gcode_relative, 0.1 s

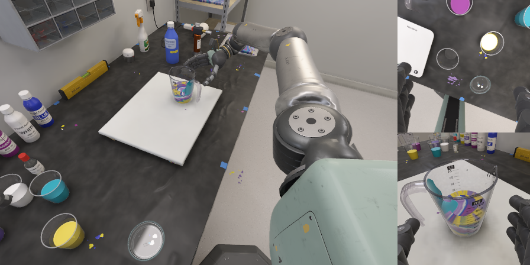R 269 -770 142, 75 52 -40, 57 -82 1, 116, tips 0 -68 146, 23 66 147, 0 66 147, -23 66 147. L 557 -56 325, 0 0 -100, 0 -100 0, 126, tips 0 76 145, 23 -74 147, 0 -74 147, -23 -74 147. Camera 274 -22 627, -3 -65 -76, -100 -2 5

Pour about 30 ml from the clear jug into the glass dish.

T1 G91 G1 X8.4 Y5.7 Z-9.8 A0.0 B0.0 C0.0 S117.8
